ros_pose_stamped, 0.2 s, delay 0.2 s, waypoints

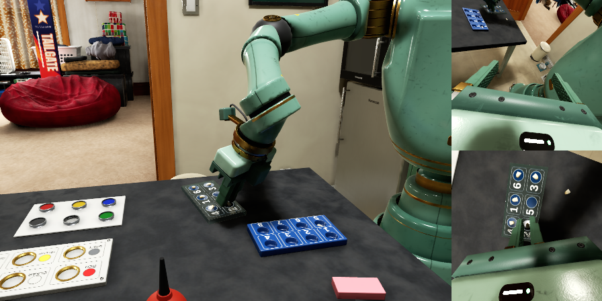R 561 -419 25, -13 -41 -90, -96 30 0, 13. L 368 82 231, -16 -86 -48, -96 3 28, 110. Camera 1065 -176 319, -85 -41 -34, -44 90 0
right_pose: {position: {x: 0.5610, y: -0.4190, z: 0.0251}, orientation: {x: 0.579, y: -0.785, z: 0.129, w: 0.177}}
right_gripper: {position: 0.0134}
left_pose: {position: {x: 0.3682, y: 0.0819, z: 0.2308}, orientation: {x: 0.648, y: -0.565, z: 0.259, w: 0.441}}
left_gripper: {position: 0.1100}

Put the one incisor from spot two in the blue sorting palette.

right_pose: {position: {x: 0.5615, y: -0.4190, z: 0.0249}, orientation: {x: 0.585, y: -0.782, z: 0.128, w: 0.175}}
right_gripper: {position: 0.0083}
left_pose: {position: {x: 0.3678, y: 0.0820, z: 0.2312}, orientation: {x: 0.648, y: -0.564, z: 0.259, w: 0.441}}
